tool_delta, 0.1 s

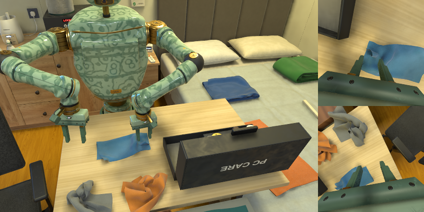R -316 650 669, 0 98 -18, -100 0 5, 51. L -67 771 809, -1 100 0, -95 -1 -32, 42. Base. Camera 811, 0 59 81, 100 0 0

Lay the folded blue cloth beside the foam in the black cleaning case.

R500500500 L502504482500500500509 B500500500
